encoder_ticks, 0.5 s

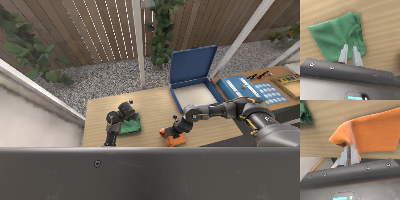R joints 51 33 -103 116 -53 -36 143, 285 -129 102, -5 28 -96, 23 -93 -28, 6. L joints 0 -6 -6 105 -46 -102 33, 407 139 118, 14 3 -99, -31 -95 -7, 14. Torso joints 939. Base. Head 0 58. Camera 119 -1 840, 53 0 -85, 0 -100 0
2631,2426,880,3362,1449,1641,3670,6,2050,1978,1974,3246,1519,891,2427,14,939,0,0,2048,2047,2708

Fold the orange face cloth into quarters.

2622,2470,892,3365,1491,1672,3608,5,2050,1978,1974,3246,1519,891,2427,14,939,0,0,2048,2047,2708
